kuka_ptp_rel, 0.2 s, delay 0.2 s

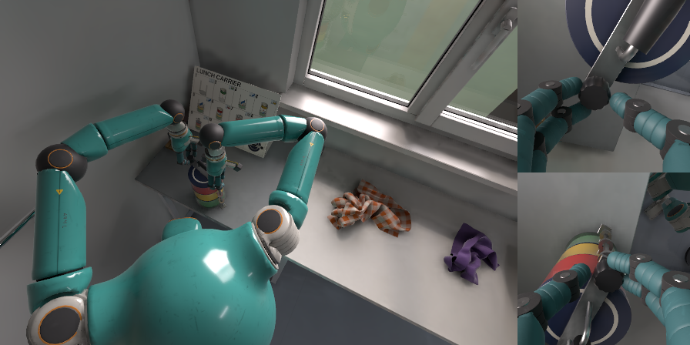R joints 82 68 -54 133 102 -97 -58, 313 -177 210, -1 1 -100, -78 62 1, 21, tips 0 -20 149, 12 11 147, -12 23 149. L joints 120 19 -96 70 119 -77 31, 447 -102 210, 0 -1 -100, -78 63 -1, 19, tips 0 14 145, 12 -26 150, -12 -18 149. Torso joints 484. Base. Camera -151 -88 997, 47 -24 -85, -41 -91 4

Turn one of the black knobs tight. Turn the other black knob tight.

R: PTP_REL {A1 -0.18, A2 0.05, A3 0.27, A4 -0.25, A5 0.18, A6 0.09, A7 -1.57}
R: GRIP(41.7)
R: SET_thumb({thumb_x 0.0, thumb_y 2.1, thumb_z -0.9})
R: SET_index({index_x 0.0, index_y 6.7, index_z 0.3})
R: SET_middle({middle_x 0.0, middle_y -1.6, middle_z 0.0})
L: PTP_REL {A1 0.24, A2 -0.27, A3 -0.12, A4 -0.14, A5 -0.17, A6 -0.08, A7 0.71}
L: GRIP(36.7)
L: SET_index({index_x 0.0, index_y 6.8, index_z -0.8})
L: SET_middle({middle_x 0.0, middle_y -0.1, middle_z -1.2})
